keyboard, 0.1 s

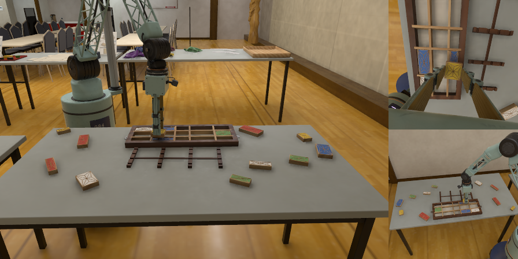R -163 501 1152, -4 100 -2, -7 -2 -100, 55. Base. Camera 585, 0 41 91, 100 0 0

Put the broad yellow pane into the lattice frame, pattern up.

> d19 f1 w10 k1 q1 x10
